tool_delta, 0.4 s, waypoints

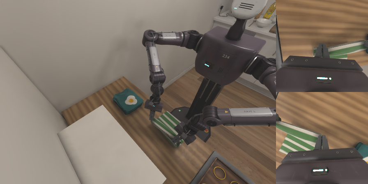R 69 779 450, -15 89 -43, -94 0 33, 2. L 197 787 301, -44 89 -9, -54 -18 82, 3. Base. Camera 1725, -2 75 66, 100 3 0

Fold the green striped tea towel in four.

R472482478500512499498 L467504479495510501499 B500500500
